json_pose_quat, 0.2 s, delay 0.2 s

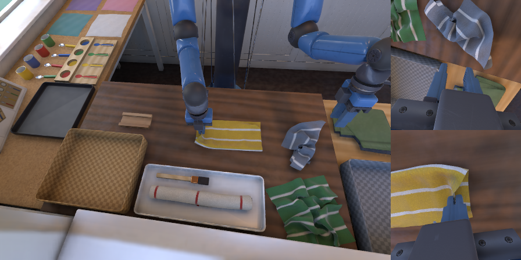R 542 -87 858, 0 6 -100, 4 -100 -6, 2. L 529 366 983, 21 0 -98, -98 -2 -21, 31. Base. Camera 916 -20 1540, -47 -12 -87, -13 99 -6
{"right": {"position": [0.542, -0.087, 0.858], "rotation": [0.029, -0.999, -0.020, 0.000], "gripper": 0.002}, "left": {"position": [0.529, 0.366, 0.983], "rotation": [0.075, -0.709, 0.697, -0.073], "gripper": 0.031}, "base": [0.000, 0.000, 0.000]}

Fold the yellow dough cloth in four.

{"right": {"position": [0.543, -0.073, 0.891], "rotation": [0.011, -0.998, -0.054, -0.014], "gripper": 0.000}, "left": {"position": [0.528, 0.366, 0.983]}, "base": [0.000, 0.000, -0.001]}
